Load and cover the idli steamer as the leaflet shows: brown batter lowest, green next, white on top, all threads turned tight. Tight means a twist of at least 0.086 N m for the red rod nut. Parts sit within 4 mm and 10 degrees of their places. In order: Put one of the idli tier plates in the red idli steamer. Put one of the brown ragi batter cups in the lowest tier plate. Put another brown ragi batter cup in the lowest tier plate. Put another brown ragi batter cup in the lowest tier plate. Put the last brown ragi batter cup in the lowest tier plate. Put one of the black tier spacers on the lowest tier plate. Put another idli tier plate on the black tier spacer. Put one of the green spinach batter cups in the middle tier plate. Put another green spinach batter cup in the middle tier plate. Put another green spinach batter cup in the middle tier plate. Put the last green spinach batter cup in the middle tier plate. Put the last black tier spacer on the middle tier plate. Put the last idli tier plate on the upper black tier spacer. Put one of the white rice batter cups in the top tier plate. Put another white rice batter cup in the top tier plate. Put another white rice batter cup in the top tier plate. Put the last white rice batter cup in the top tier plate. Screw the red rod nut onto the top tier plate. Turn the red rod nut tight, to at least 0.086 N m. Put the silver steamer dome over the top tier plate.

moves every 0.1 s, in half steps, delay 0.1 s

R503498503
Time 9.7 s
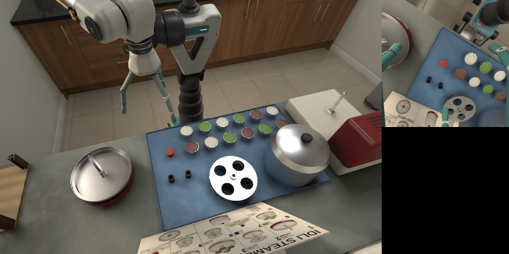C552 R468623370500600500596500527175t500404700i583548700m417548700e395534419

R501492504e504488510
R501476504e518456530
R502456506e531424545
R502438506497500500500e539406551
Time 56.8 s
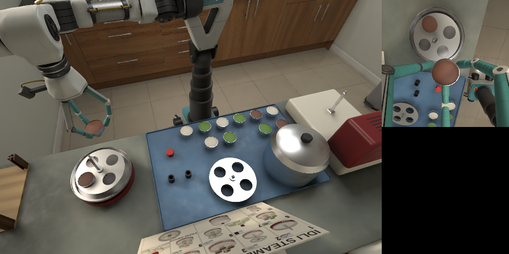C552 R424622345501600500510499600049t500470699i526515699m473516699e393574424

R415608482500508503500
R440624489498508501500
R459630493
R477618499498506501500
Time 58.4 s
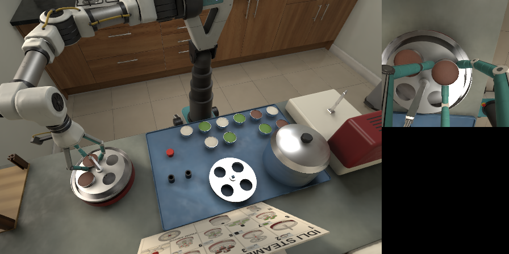C552 R408664341500600501516499599048t500470699i526515699m473515699e390585428

Rt500499500i501500500m499500500
Rt500499500i501501500m499501500
Rt500498500i501501500m498501500
Rt500498500i502501500m498501500
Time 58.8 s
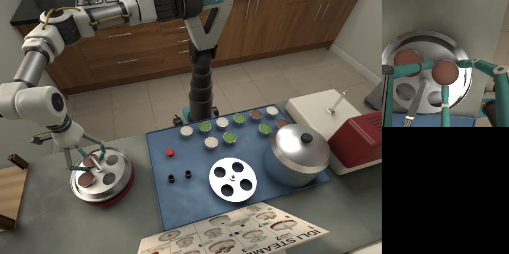C552 R408664341500600501516499599052t500468699i528516699m471516700e390586428

R503496503t500494500i505503500m495503500
Rm496502500
hold
hold
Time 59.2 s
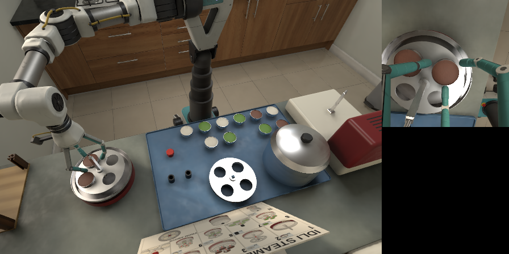C552 R408664341500600501516499599062t500463699i532519699m467519700e390586428

R503494503t500499500
R503484503
R503466503
R503438503499498498500
R504410505499496498500
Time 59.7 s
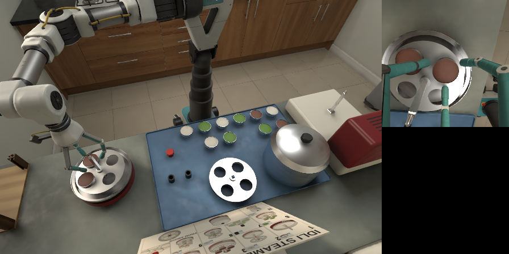C552 R409661341500600501516499599064t500462699i533519699m467519700e390585428

R509384508500492500500
R521366511500490500500e509470492
R536360517500486500500e511464491
R552362523500486500500i501500500m500501500
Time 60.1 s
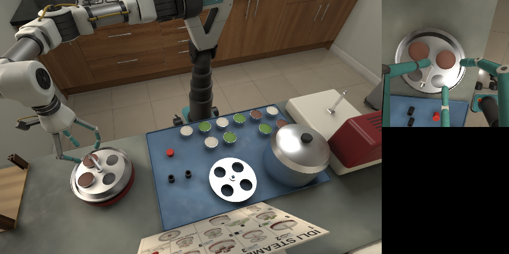C552 R410644341501600500512500599064t500462699i533519699m467519700e390583428

R573376535501484502500
R592392542501482502500
R612420549501482502500
R627444554500482500500
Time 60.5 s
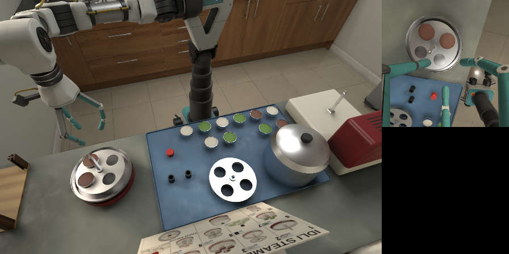C552 R422625346500600500503500600064t500462699i533519699m467519700e391578427

R635472557500484500500
R638492560500486500500e514482485
R638510560502486499500
R638522560502488499500
